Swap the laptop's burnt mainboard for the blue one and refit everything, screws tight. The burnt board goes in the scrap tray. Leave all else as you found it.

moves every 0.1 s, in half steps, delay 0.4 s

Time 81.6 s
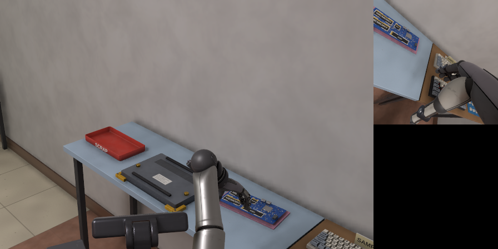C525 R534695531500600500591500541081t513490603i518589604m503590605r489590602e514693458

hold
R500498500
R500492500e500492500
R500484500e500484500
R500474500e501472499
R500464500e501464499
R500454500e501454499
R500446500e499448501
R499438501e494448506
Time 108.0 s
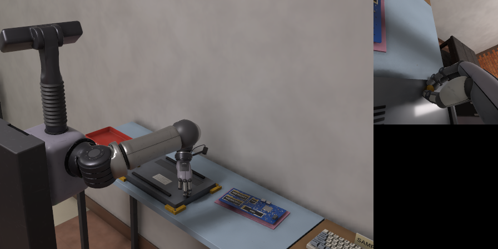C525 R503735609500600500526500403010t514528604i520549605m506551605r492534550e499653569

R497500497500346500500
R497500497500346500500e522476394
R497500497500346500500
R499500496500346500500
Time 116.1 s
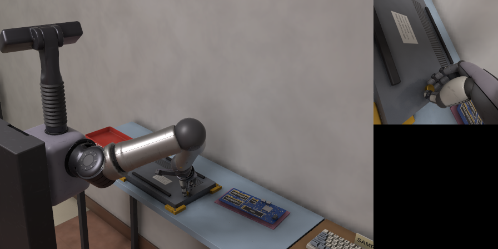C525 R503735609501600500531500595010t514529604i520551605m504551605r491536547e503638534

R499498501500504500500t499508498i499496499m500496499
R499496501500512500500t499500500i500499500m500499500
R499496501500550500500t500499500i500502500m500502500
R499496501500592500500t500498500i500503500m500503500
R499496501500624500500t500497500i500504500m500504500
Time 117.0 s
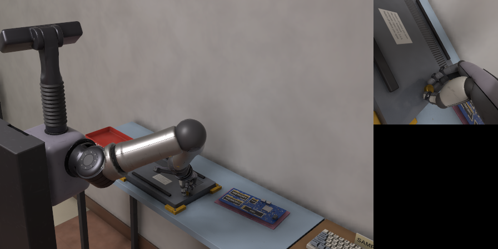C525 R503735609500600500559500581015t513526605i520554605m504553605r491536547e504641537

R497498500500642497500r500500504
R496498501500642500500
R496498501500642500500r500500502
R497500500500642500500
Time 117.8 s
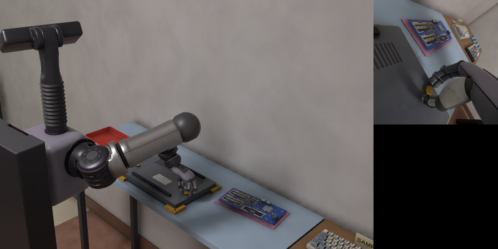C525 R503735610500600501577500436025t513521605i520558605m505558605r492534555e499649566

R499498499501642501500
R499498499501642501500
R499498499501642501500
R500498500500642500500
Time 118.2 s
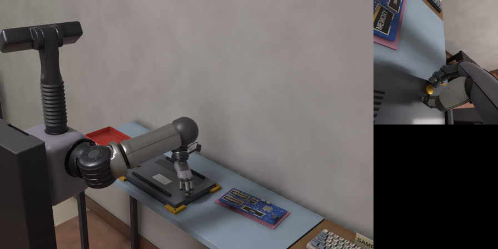C525 R503735610501600500506500400025t513521605i520558605m505558605r492534555e499656569

R499500499500642500500
R499500499500642500500
R499500499501642501500
R499500499501642501500
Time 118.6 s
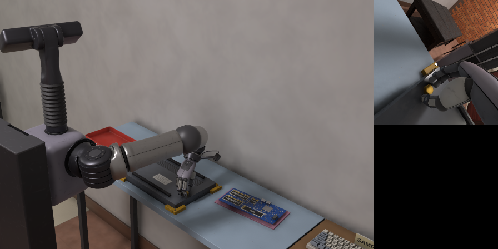C525 R503735610500600501431501427025t513521605i520558605m505558605r492534555e503660563

R497500497500634503500
R496500499500596503500
hold
R497498503500518500500
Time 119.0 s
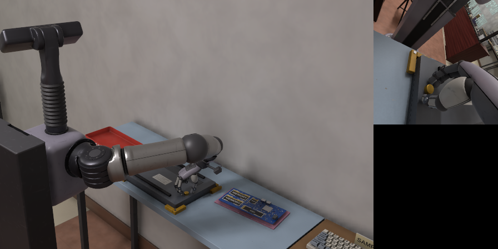C525 R503735609501600500400501500025t513521605i520558605m505558605r492534555e507659547

hold
hold
R499500499500500500500
R499500499500498500500t500506500i500495500m500495500
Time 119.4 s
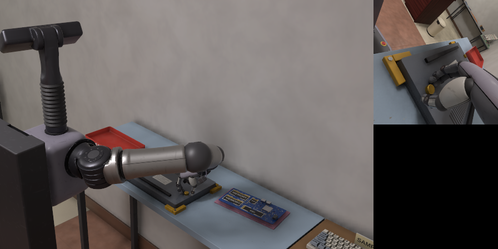C525 R503735609500600500413500550025t513521605i520558605m505558605r492534555e508658537

R497500500500496500500
R497498500500494500500i500495500m500495500
R497498500500492500500t500505500i500495500m500495500
R497498500500492500500t500505500i500495500m500495500
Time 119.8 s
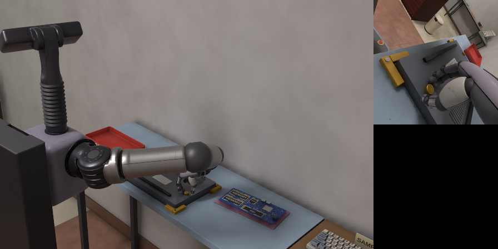C525 R503735609500600500414500551023t513522605i520557605m505557605r492534555e508658537

R497500500500490500500t499500500i500495500m500500499
R500500500500466500500t500506498i499497499m500497498
R500500500500422500500t501513495i499495498m499494497r500500498
R499500501500380500500t501516494i498494497m499493497
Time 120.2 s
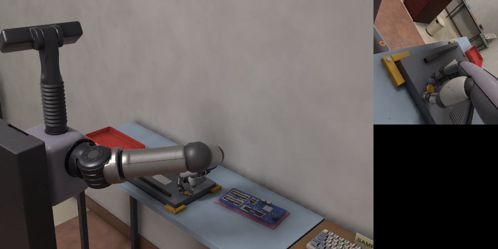C525 R503735609500600500412500547013t513526605i520551606m505552606r492534555e508658537

R497500503500356500500t501511497i499494498m500494498r500500497
R497498503500348500500t500511497i499494498
R496498501500348500500t500512496i499493498m500494498r500500498
R496498501499346499500t500515495i499492497m500493497r500500498
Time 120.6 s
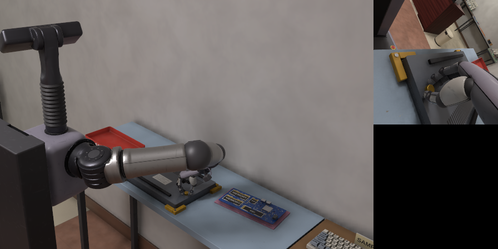C525 R503735609500600500401500514010t513529604i520551606m505551605r492534554e507659546

R497498500499346499500t500516494r500500498
R497498500499346499500r500500498
R497498500499346499500r500500498
R497498500499346499500r500500498
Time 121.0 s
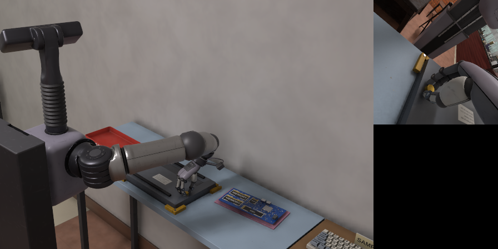C525 R503735609500600501426500433010t514528604i520550605m505551605r492534551e503660563

R497498500500346500500
R497498500500346500500
R499498499500346500500r500501499e509460463
R499498499500348500500
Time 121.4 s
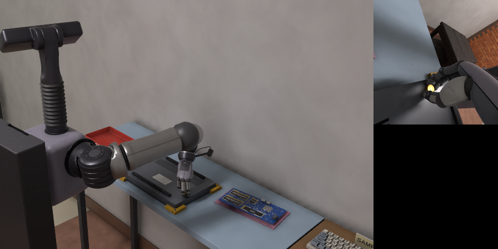C525 R503735610500600500505500400010t514528604i521550605m505551605r492534549e499656569

R499498499499348499500
R499498499500348500500
R499498499500346500500r499501499
R499500499500346500500
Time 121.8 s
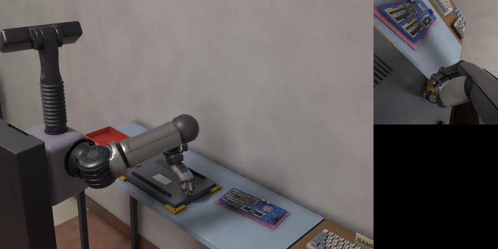C525 R503735609500600500580500440010t514528604i521550605m505551605r492535548e500649564

R499500499500346500500e518490378
R499500499500346500500
R499500499500346500500
R499498499501372499500
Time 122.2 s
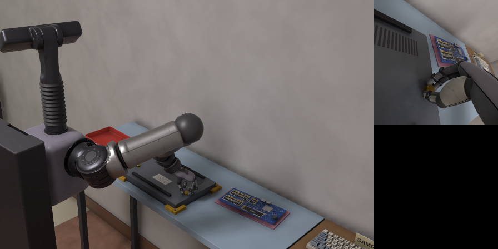C525 R503735609500600500597500524010t514528604i521550605m505550605r491536547e503643550

R499498499501420499500
hold
hold
hold
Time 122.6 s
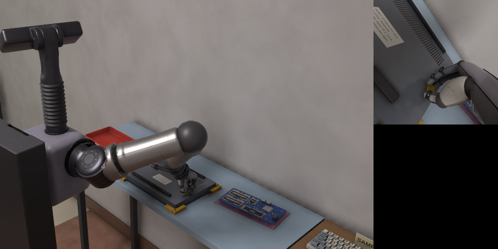C525 R503735609500600499545501589010t514529604i521550605m505551605r491536547e503640535

hold
R499498501500502500500t499511496i498494498m500494498
R499496501500512500500t500504499i499498499m500498499
R499496501500550500500t500499500i500501500m500501500
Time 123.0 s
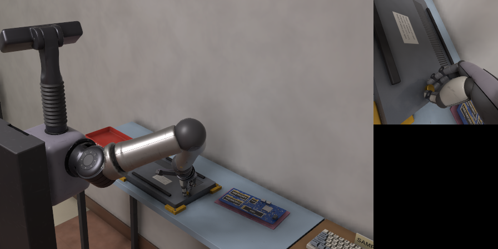C525 R503735609500600500531500595010t514529604i521550605m505551605r491536547e503639534

R499496501500592500500t500498500i501502500m500502500
R499494501500626500500t500497500i500503500m500503500
R497496500500638500500t500497500i500504500m500504500e502520582
R497496500501642499500t500495500i500505500m500504500r500499504
R497498500500642497500i500504500m500503500r501498505
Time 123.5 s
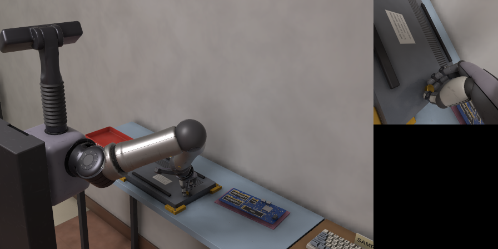C525 R503735609500600500551500586014t513526604i521552605m506553605r491536547e504641535

R499498501500642497500i499502500r501498507
R499498501499642499500i499501500
R496498501500642500500r500500503
R496498501500642500500r500500502
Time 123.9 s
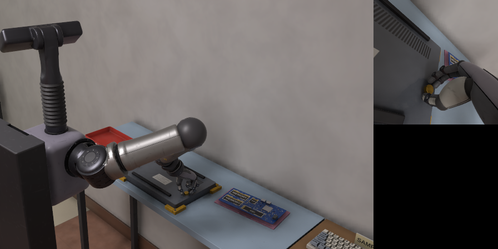C525 R503735609499600500597501523023t513522604i521557605m506557605r491535550e503643549

R496498501500642500500
R497498500500642500500
R497498500500642500500e498546524
R497498500500642500500
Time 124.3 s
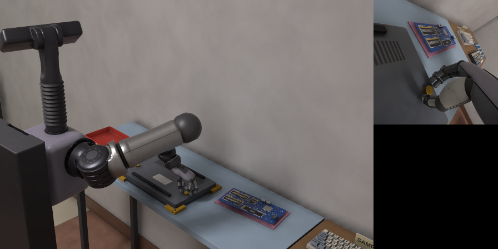C525 R503735609500600501583500445024t513521604i520558605m506558605r492534555e500648563

R499500499499642501500
R500498500500642500500
R500498500500640500500
R499498499500640500500
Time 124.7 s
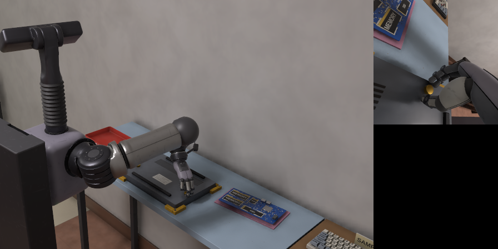C525 R503735610500600501516501401024t513521604i520558605m506558605r492534555e499655568

R499500499500642500500
R499498499500642500500
R500500497500642500500
R499500499500642500500
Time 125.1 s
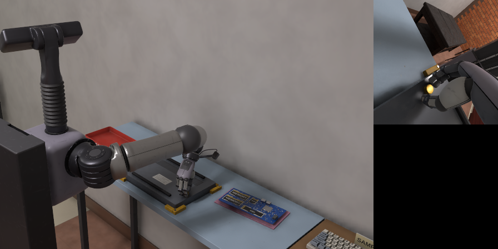C525 R503735610500600500440500420024t513521604i520558605m506558605r492534555e502660565

R497500497501642501500
R496500499501636501500
R496498499501598501500
hold
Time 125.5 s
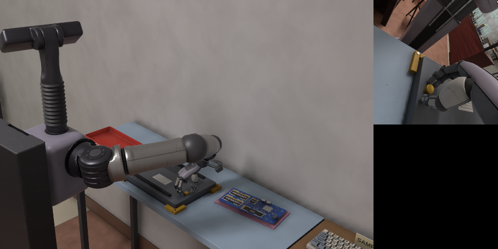C525 R503735609501600500401501490024t513521604i520558605m506558605r492534555e507660551

hold
hold
R499500501
hold
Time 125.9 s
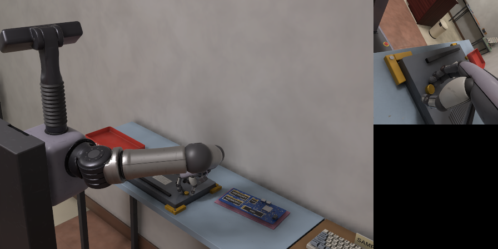C525 R503735609501600500413500549024t513521604i520558605m506558605r492534555e508659536

hold
R499498501500498500500t500504500i500496500m500496500
R499498501499494501500t500505500m500495500
R499498501499492501500i500496500m500495500
R497498500500492500500t499504500i500495500m500495500
R497498500500492500500t499504500m500495500
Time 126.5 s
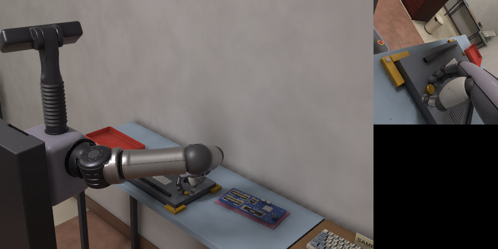C525 R503735609500600500414500551024t513521604i520558605m506558605r492534555e508659536

R497498500500484500500t500504500i500495500m500499500
R499500501500444500500t500501500i500499500m500499500
R499500501500400500500t501507498i499497499m499496498r500500499
R499500501500366500500t501513495i499494497m499492496r500500497
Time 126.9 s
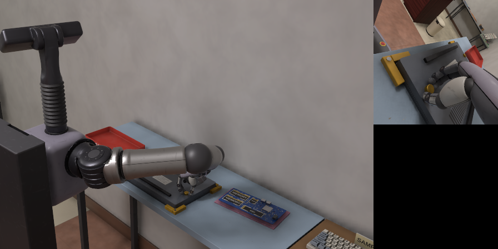C525 R503735609500600500412500547014t513526605i520552605m506552605r492534555e508659537

R499500501500352500500t501517494i498492497m499491496
R497498503500348500500
R496498501500346500500i498491498r500500498
R496498501500346500500i499491497r500500498
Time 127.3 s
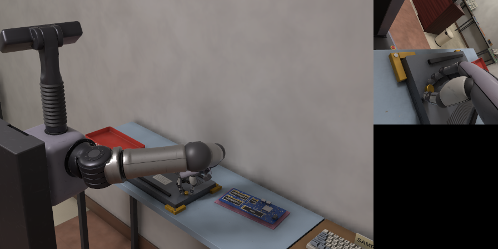C525 R503735609500600500401500514011t513527605i520551606m505551605r492534555e507661548

R497498500500346500500r500500498
R497498500499346499500
R497498500499346499500t499515494r500500498
R497498500500346500500
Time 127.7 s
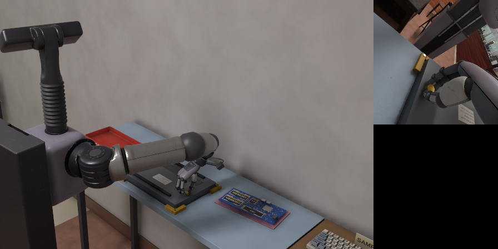C525 R503735609500600500426500433010t514528604i519551606m504550605r492534552e502661564

R497498500500346500500
R497498500500346500500r500501498
R497498500500346500500
R497498500500346500500
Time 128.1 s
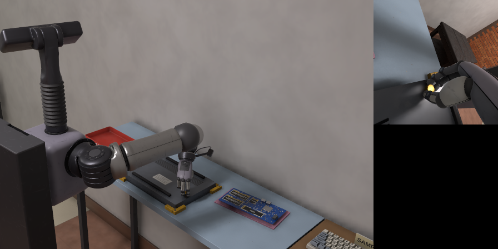C525 R503735610500600500505500400009t513528604i520550605m504550605r492534550e499656569

R499498499500348500500e519466425
R499498499500348500500r499501500
R499498499500348500500
R499498499500346500500
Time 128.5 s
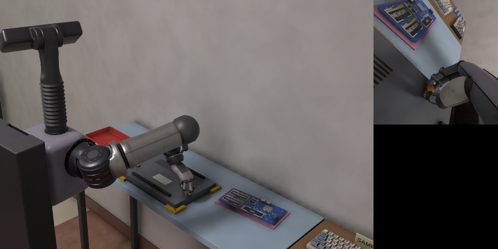C525 R503735609500600500580500440010t513528604i520550605m504550605r492534548e500648563

R499498499501346499500
R499498499501346499500e504490393
R499498499501354499500
R499498499501394499500
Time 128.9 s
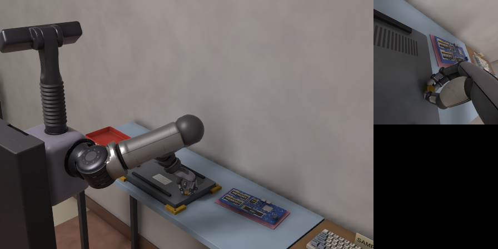C525 R503735609499600500597501524010t513528604i520550605m504549605r491535547e504644547

hold
hold
R500498500500496500500t499513496i499494498m501494498r500501499
Rt498510497i499495498m501495498
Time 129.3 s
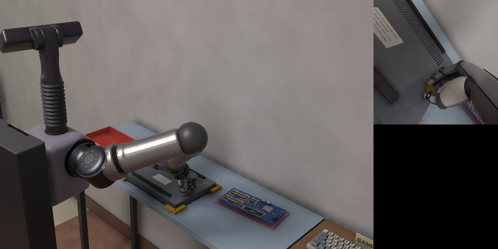C525 R503735609500600500545500589009t513528604i520550605m504550605r491535547e503640533

hold
hold
R499498499500504500500t500506498i499497499m500497499
R497496500500514500500t501500500i500500501m499500500
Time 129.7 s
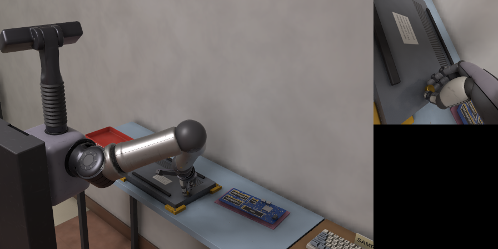C525 R503735609500600500531500595010t512528604i520550605m505550605r491536547e503639533

R497496500500550500500t500499500i500502500m500501500
R499496501500592500500t500497500i500503500m500502500
R499494501500624500500t500496500i500504500m500503500
R499494501500638500500t500495500i500505500m500506500r500499502
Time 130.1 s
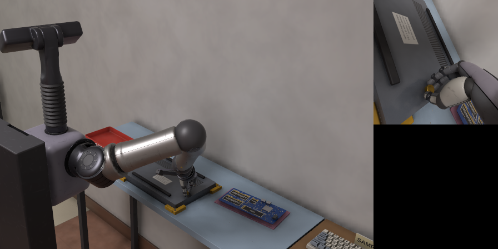C525 R503735609500600500532500595011t512527604i520551605m506551605r491536546e503640533

R497496503499642499500r500498505e495514603
R497498503499642499500r501498506
R497498500499642499500t501499500r501498505
R497498500500642497500i500501500r500499504
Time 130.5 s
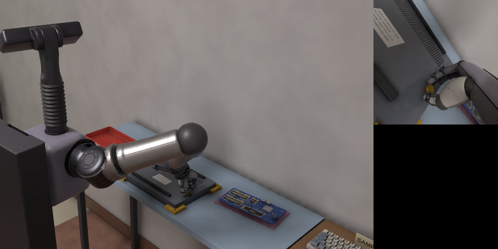C525 R503735609499600500574501568018t512524604i520554605m505554606r491536547e504643540

R497498500499642499500r500500503
R496498501499642499500
R496498501500642500500
R497498500500642500500
